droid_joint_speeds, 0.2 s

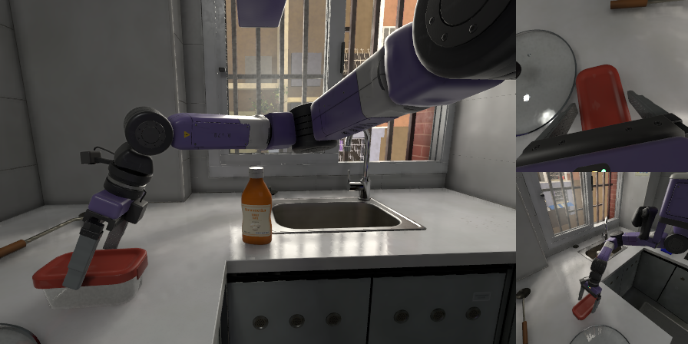R joints -5 75 -94 112 -116 68 27, 546 502 71, -2 44 -90, 100 5 0, 110. Torso joints 363. Camera 120 217 307, 98 -4 -18, -4 -100 -1

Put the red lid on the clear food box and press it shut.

[0.05, 0.18, 0.19, 0.15, 0.23, 0.15, 0.04, 0.00, 0.000]
